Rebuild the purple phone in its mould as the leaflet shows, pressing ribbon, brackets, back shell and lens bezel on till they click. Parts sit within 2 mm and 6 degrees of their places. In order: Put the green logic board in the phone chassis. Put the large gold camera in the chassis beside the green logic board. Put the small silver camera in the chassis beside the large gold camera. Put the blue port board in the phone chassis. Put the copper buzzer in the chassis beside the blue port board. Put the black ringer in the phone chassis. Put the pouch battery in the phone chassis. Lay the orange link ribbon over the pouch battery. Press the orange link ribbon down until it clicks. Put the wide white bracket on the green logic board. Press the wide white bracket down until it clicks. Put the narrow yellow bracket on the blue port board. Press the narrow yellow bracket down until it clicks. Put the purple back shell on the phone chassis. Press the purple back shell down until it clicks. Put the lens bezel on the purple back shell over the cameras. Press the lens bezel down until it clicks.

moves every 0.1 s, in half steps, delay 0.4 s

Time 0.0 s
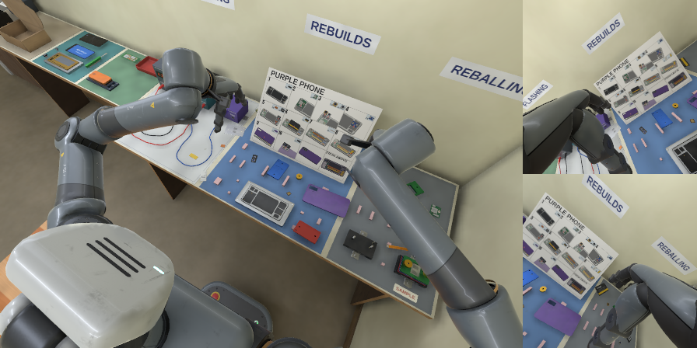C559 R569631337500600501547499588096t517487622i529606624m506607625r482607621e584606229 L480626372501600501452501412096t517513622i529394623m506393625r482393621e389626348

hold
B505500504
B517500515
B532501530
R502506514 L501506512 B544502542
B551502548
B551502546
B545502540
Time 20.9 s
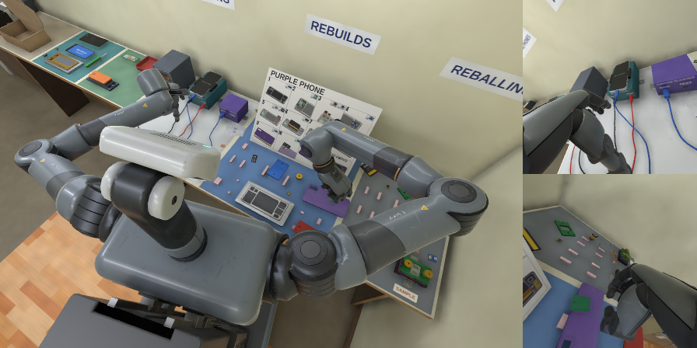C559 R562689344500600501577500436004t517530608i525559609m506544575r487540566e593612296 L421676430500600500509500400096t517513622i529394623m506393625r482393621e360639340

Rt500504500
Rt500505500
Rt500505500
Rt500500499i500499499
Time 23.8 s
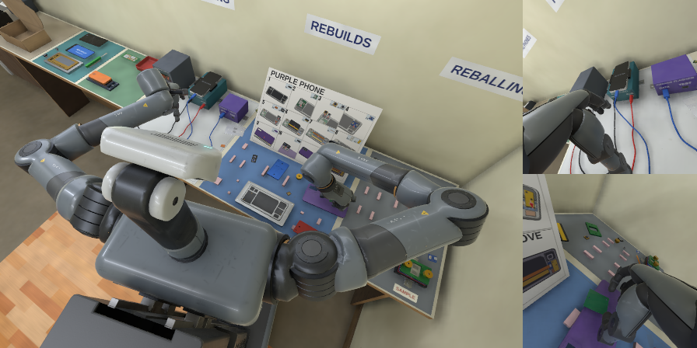C559 R568706345502600509592502462022t517520608i526573609m506544575r487540567e595616293 L422676430500600500509500400096t517513622i529394623m506393625r482393621e360638340

hold
hold
Rt500505500i499495500
hold
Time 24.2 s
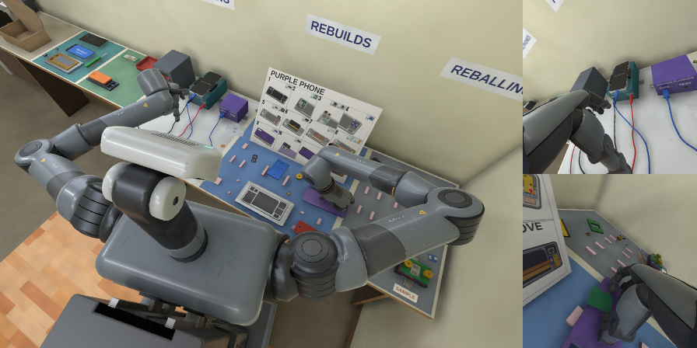C559 R568709345501600509592503462022t517520608i526573609m506544575r487540567e594618294 L422676430500600500509500400096t517513622i529394623m506393625r482393621e360638340

hold
Ri499495500
Rt500498500i500499500
Rt501500499i500497499m500500498r500500498
Rt501502499m500500497r500500497
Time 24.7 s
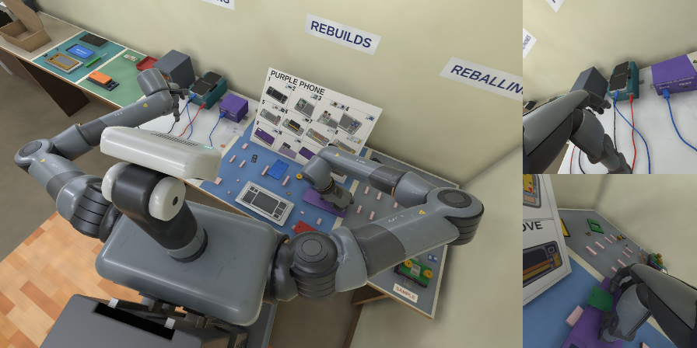C559 R568709345501600509592503462018t517522608i526570609m506544575r487540567e594618294 L422676430500600500509500400096t517513622i529394623m506393625r482393621e360638340

Rt501504499i500496499
Rm500500497r500500497
R500502500t500503500m500500497r500500497
Ri500496499m500500497
Rm500500497r500500497
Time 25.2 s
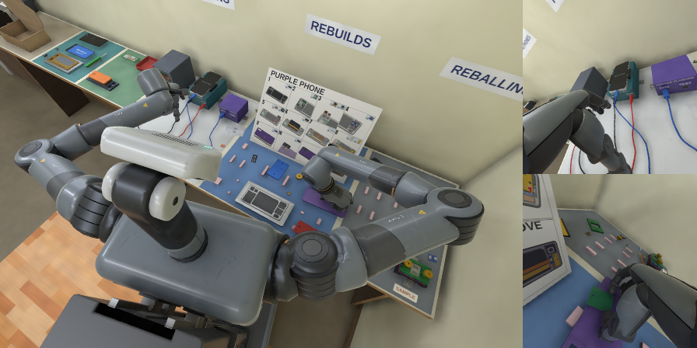C559 R568709345501600509592503462016t518523607i526567609m506544573r487540565e594618294 L422676430500600500509500400096t517513622i529394623m506393625r482393621e360639340

hold
Rm500500497r500501498
R500500500
R500492500
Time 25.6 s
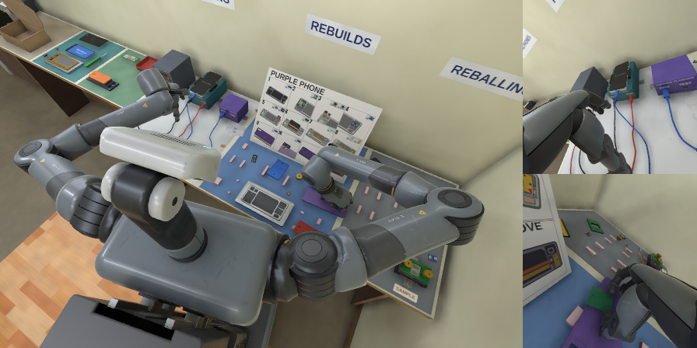C559 R568709345501600510592503462015t517524607i526567609m506544569r487540561e594618294 L421676430500600500509500400096t517513622i529394623m506393625r482393621e360638340

R496482501499502502500m500501498r500501499
R488470503501506504500
R472466505502516508500
R453466508504528515500
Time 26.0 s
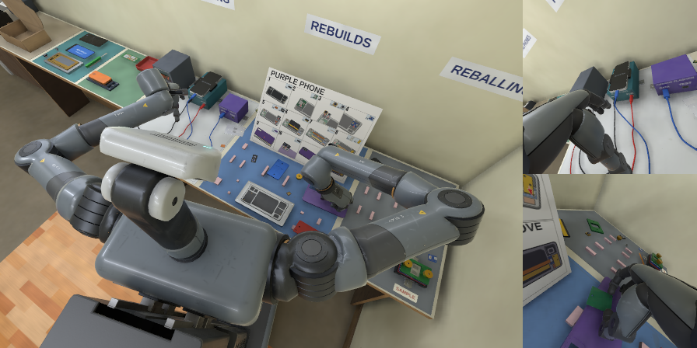C559 R568709345501600510592503462014t517524608i526566609m506544566r487541559e594618293 L421676430500600500509500400096t517513622i529394623m506393625r482393621e360639340

R431470514506540521500
R416474518505550528500
R408480520502556531500e490516532
R406486518498556533500e489520530
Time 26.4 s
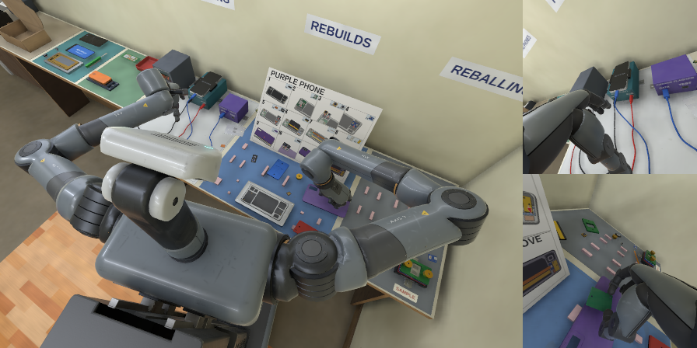C559 R564702346497599511588508454015t517524608i526566609m506545565r487542558e594616293 L422676430500600500509500400096t517513622i529394623m506393625r482393621e360639340

R404490519497556536500e490522525
R402494519496556538500
R402496519494556539500
R401500517492554539500
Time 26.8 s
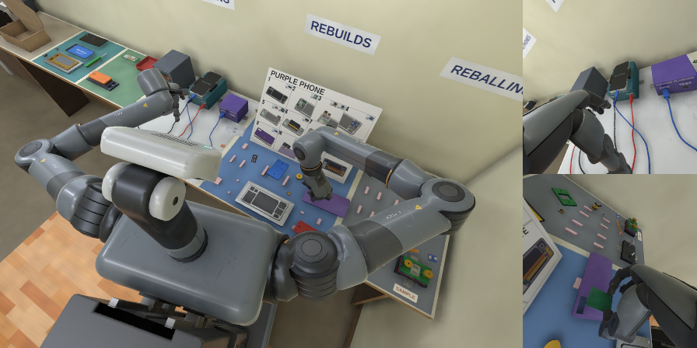C559 R545697350482597518562525425015t517524608i526566609m506545565r487542558e592618299 L422676430500600500509500400096t517513622i529394623m506393625r482393621e360639340

R402502519490552540500
R402504519486550541500
R404508519484550543500
R404510519482548544500
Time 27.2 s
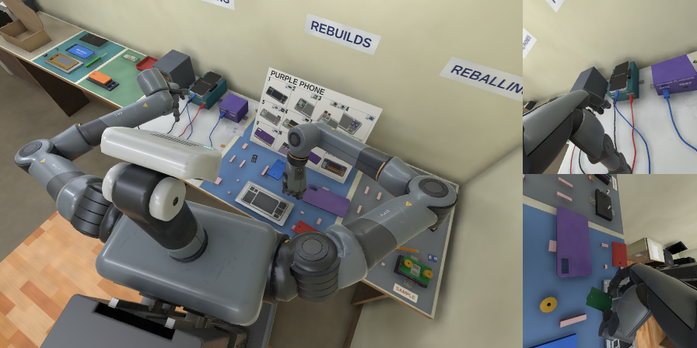C559 R522695354465590525518533407015t517524608i526566609m506545565r487542558e590624304 L422676430500600500509500400096t517513622i529394623m506393625r482393621e360639340

R404514519481546544500
R402516519479544545500
R413520516480538540500
R433520511484528533500
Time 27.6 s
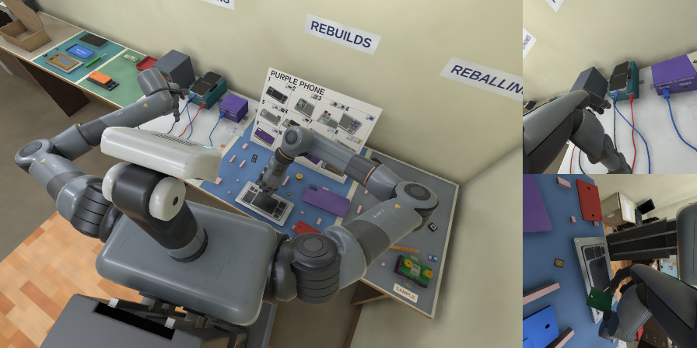C559 R501696359449580531474520406015t517524608i526566609m506545565r487542558e588635307 L421676430500600500509500400096t517513622i529394623m506393625r482393621e360639340

R458518507491518521500
R478516504497510511500
R490512501499506504500
R498506499499502502500
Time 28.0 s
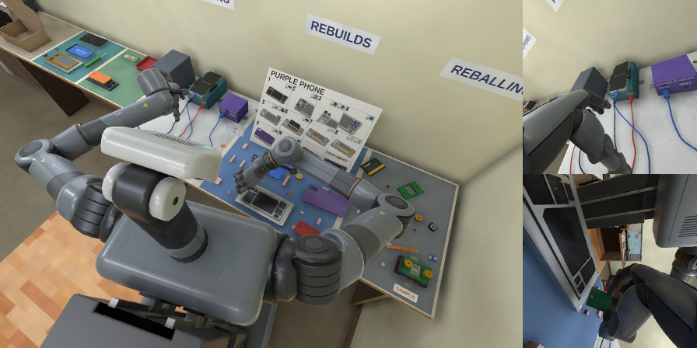C559 R481699363437568536445493417015t517524608i526566609m506545565r487542558e583650307 L421676430500600500509500400096t517513622i529394623m506393625r482393621e360639340

hold
R500500500
hold
hold
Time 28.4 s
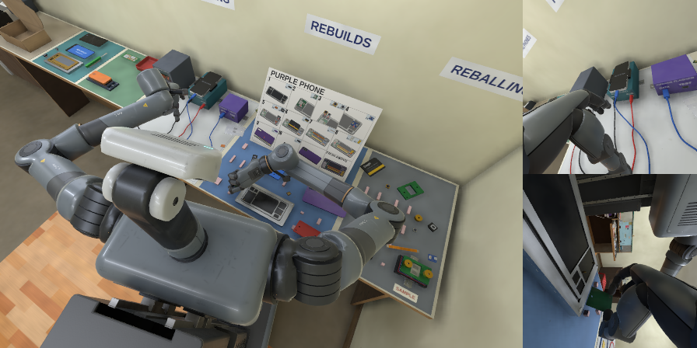C559 R476702364434565539440485421015t517524608i526566609m506545565r487542558e580657305 L422676430500600500509500400096t517513622i529394623m506393625r482393621e360639340

R505504497
R509506494
R513502493t499503498i500497499
R514496492
R516492490
R516490490
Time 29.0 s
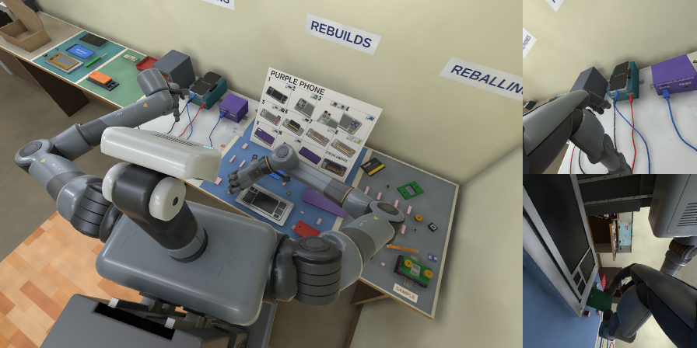C559 R477702363434564538440485421015t517524608i526566609m506545565r487542558e580658305 L421676430500600500509500400096t517513622i529394623m506393625r482393621e360639340

R518492489t502501499i500496498
R522494488
R522498488
R521500486
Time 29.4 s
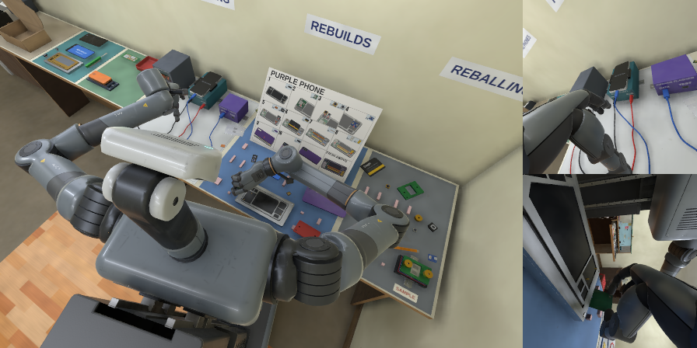C559 R479701362434564538440485421014t516525607i526567610m506545565r487542558e582657302 L421676430500600500509500400096t517513622i529394623m506393625r482393621e360639340

R520502489
R518504489
R518506489
R516506490t500503500i500495499
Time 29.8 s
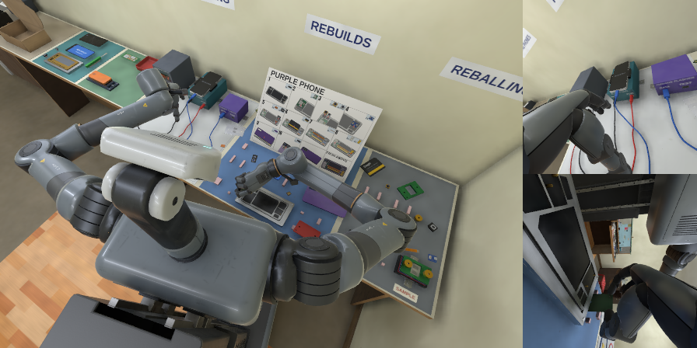C559 R483700359434564538440485421015t516525608i526568610m506545565r487542558e585655299 L421676430500600500509500400096t517513622i529394623m506393625r482393621e360639340

R516508492
R514508492t499504501i500497501m500499510r500498508
Ri500497501
Rt500503501i500496501
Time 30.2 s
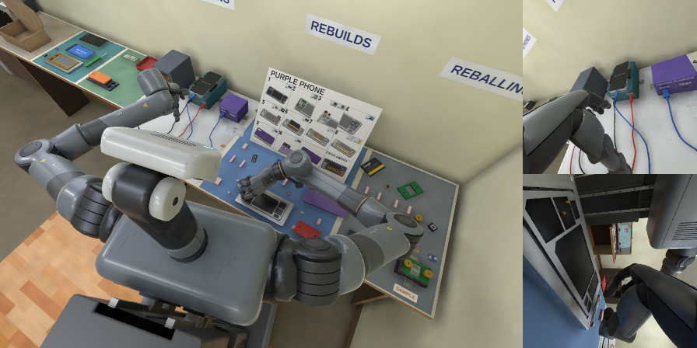C559 R487701357434564538440485421012t518526607i525564608m506545565r487542558e587654295 L422676430500600500509500400096t517513622i529394623m506393625r482393621e360639340

Rt500503500i500496500
R500500500t500503500i500495500r500500501
Rt500504500i500495500
Rt500504500i500495500
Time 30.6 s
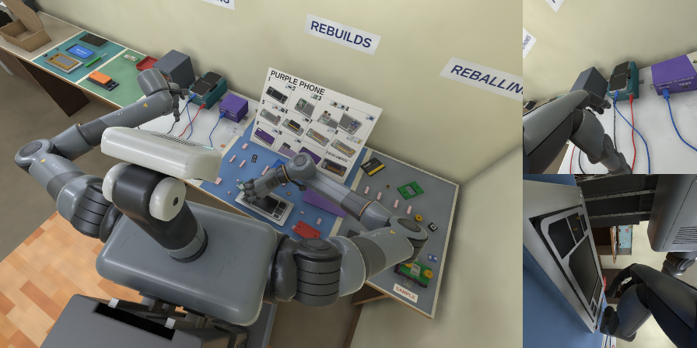C559 R490702355434564538440485421006t517530607i525560609m506544572r487540564e588654293 L422676430500600500509500400096t517513622i529394623m506393625r482393621e360639340

Rt500504500i500496500
Rt500501500i500504500
R500496500t500494500i501512500
R500490500t500488500i502517500
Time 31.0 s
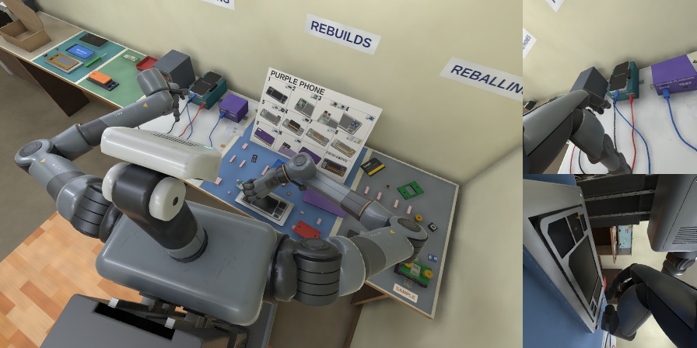C559 R490702355434564538440485421000t517533608i525555609m506544575r487540567e588654293 L422676430500600500509500400096t517513622i529394623m506393625r482393621e360639340

R500490500503496495500t500484501i502517500
R500494500507490488500
R498498501513480480500t500494500
R497500503517472471500t500498499
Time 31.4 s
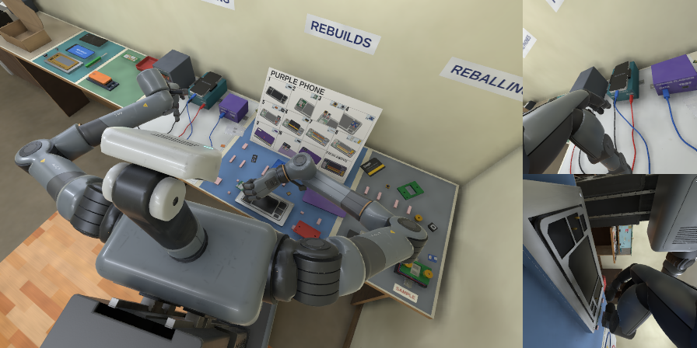C559 R490702355434564538440485421000t517535608i525556609m506544575r487540567e588654293 L422676430500600500509500400096t517513622i529394623m506393625r482393621e360639340

R495500505520462464500
R495498505522454457500
R495500505521450455500
R495500505519448456500
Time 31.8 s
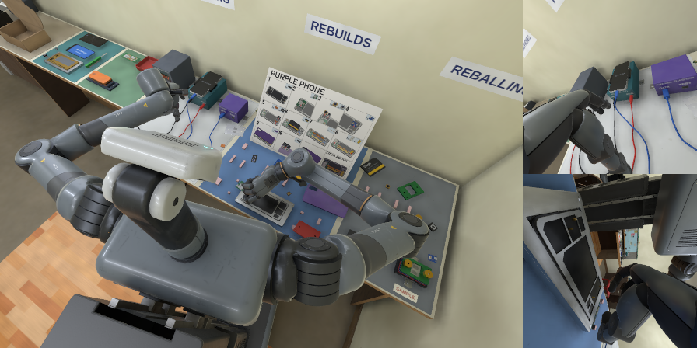C559 R490701355436568537446495416022t517520609i526573609m506544575r487540567e588651297 L422676430500600500509500400096t517513622i529394623m506393625r482393621e360639340

R495498505516444459500
R495498505514442459500
R495500503512442460500
R493500504511440462500
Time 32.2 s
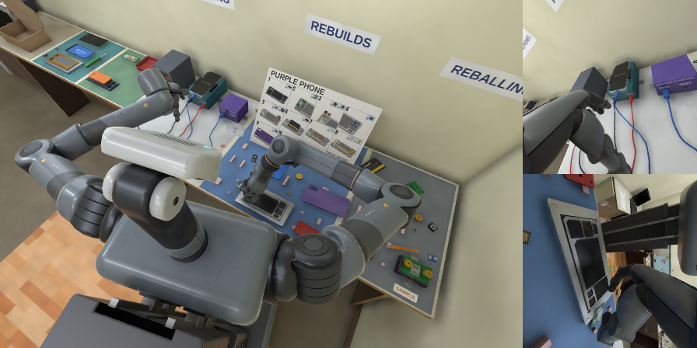C559 R489701356448580530478521405023t517520608i526573609m506544575r487540567e582642312 L422676430500600500509500400096t517513622i529394623m506393625r482393621e360639340

R493500506507438463500
R495502505504438466500
R495502505500438469500
R493500504498436469500
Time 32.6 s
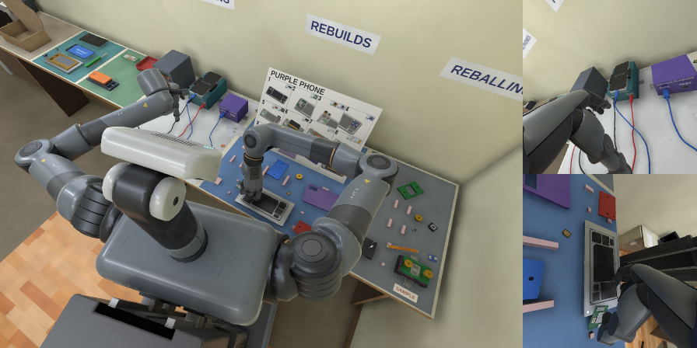C559 R489702357464591521527532409023t517519608i526573609m506544575r487540567e570633328 L422676430500600500509500400096t517513622i529394623m506393625r482393621e360639340

R493500504496436470500
R493502504493434473500e421456523 Le500500500
R493502506489434474500e418442517
R495502505488436476500e422446510
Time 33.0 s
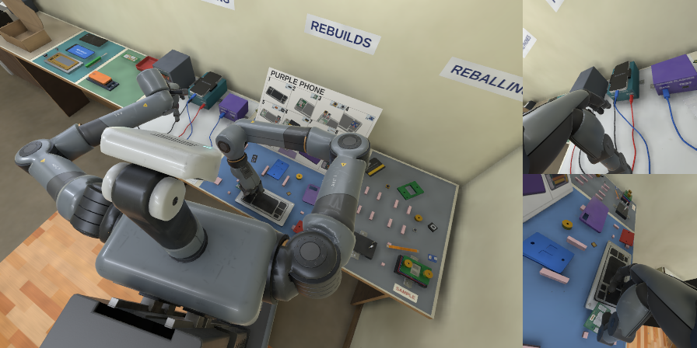C559 R488702358481598510573521435023t517519608i526573609m506544575r487540567e554626338 L421676430500600500509500400096t517513622i529394623m506393625r482393621e360639340

R495504505482436480500
R495504505480436480500
R495504505477434481500
R493504504475436484500
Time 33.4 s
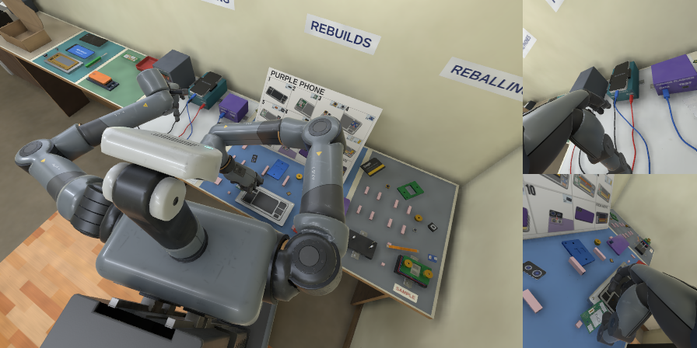C559 R487703358499600500598501478023t517519608i526573609m506544575r487540567e537617343 L422676430500600500509500400096t517513622i529394623m506393625r482393621e360639340

R494504502476446488500
R496504501479458491500
R499504502486472495500
R499504502493484498500
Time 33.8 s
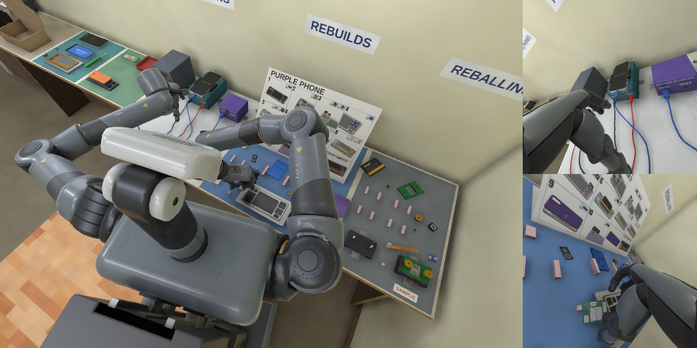C559 R487704359518598490595486528023t517519608i526573609m506544575r487540567e526612344 L422676430500600500509500400096t517513622i529394623m506393625r482393621e360639340

R498502501496492499500
hold
R500500500500500500500
hold
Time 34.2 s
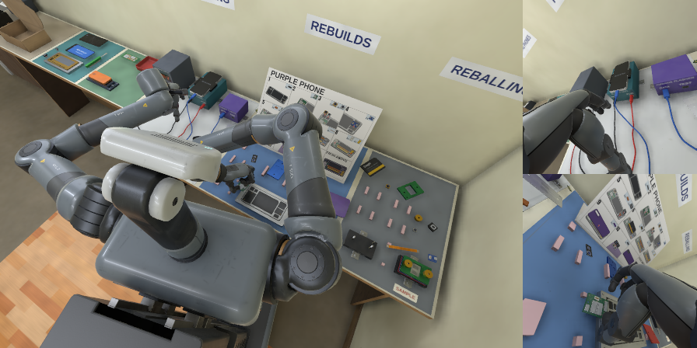C559 R486705360530594483579486559023t517519608i526573609m506544575r487540567e522610343 L421676430500600500509500400096t517513622i529394623m506393625r482393621e360639340

hold
R499506498
R499514496499500502500
R499516496
R499514498
R498510499
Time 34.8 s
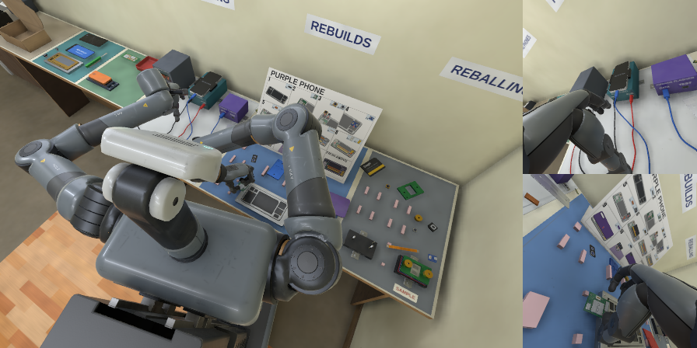C559 R486705360531593482577486562023t517519608i526573609m506544575r487540567e522610343 L422676430500600500509500400096t517513622i529394623m506393625r482393621e360639340

hold
R500502500
hold
hold
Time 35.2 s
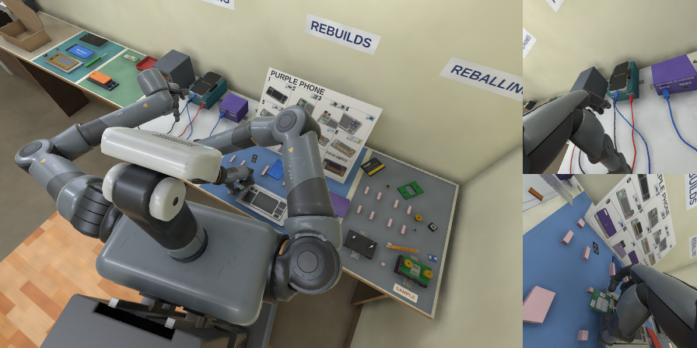C559 R486708359530594482577488562023t517519608i526573609m506544575r487540567e521612344 L422676430500600500509500400096t517513622i529394623m506393625r482393621e360639340

Rt500503500i500498501
Rt500505500i500496501
Ri500495500
Ri500495500
Rt500502500i500495500
Rt500498500i500499500
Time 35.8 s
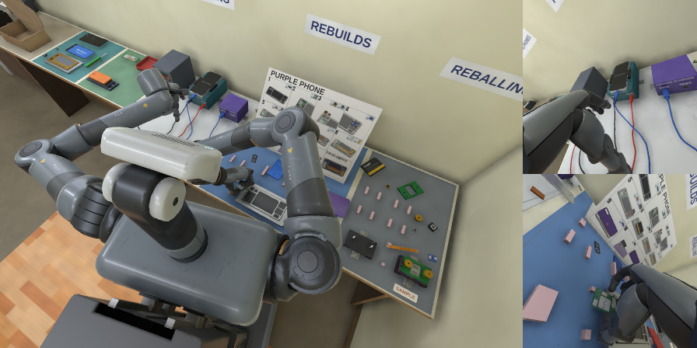C559 R485709359530594482577488562022t517520608i526573609m506544575r487540567e521613344 L421676430500600500509500400096t517513622i529394623m506393625r482393621e360639340

Rt500500499i500498499m500500499r500500498
Rt501502499i500498499m500500497r500500497
Rt501504499i500496499
Rt500504499m500500497r500500497
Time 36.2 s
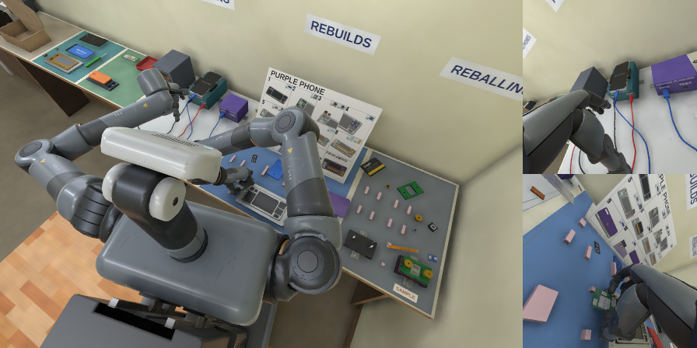C559 R485709359530594482577488562016t517523608i526568609m506544575r487540567e521612344 L421676430500600500509500400096t517513622i529394623m506393625r482393621e360639340

Rm500500497r500500497
Rm500500497
Rm500500497r500500497
hold
